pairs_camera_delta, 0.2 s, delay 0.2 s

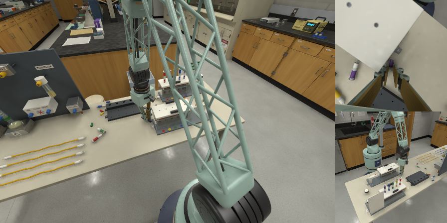R -143 45 881, 0 70 71, -67 53 -52, 17. Base. Camera 682, 0 -70 -71

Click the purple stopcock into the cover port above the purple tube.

position x=-4 y=-28 z=-25 grip=-9 | base forward=+0 left=+0 turn_left=+0.0
